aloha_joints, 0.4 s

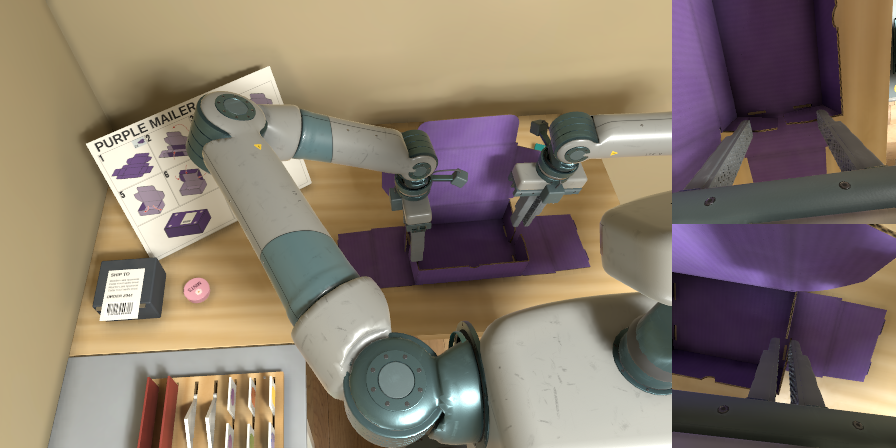R joints 80 36 -95 117 -103 79 -98, 520 -112 107, 4 9 -99, 2 -100 -9, 13. L joints 96 30 -119 115 86 -60 -6, 512 118 85, -3 -7 -100, -100 -1 3, 86. Torso joints 753. Base. Camera -111 297 1081, 56 -2 -83, -8 -100 -3
[1.684, 0.531, -2.086, 2.005, 1.496, -1.047, -0.103, 0.67, 1.404, 0.626, -1.653, 2.048, -1.803, 1.375, -1.715, 0.10, 0.753, 0.000, 0.000, 0.000]

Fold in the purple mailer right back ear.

[1.673, 0.528, -2.092, 2.002, 1.481, -1.041, -0.098, 0.68, 1.381, 0.818, -1.687, 2.038, -1.780, 1.338, -1.913, 0.35, 0.753, 0.000, 0.000, 0.000]
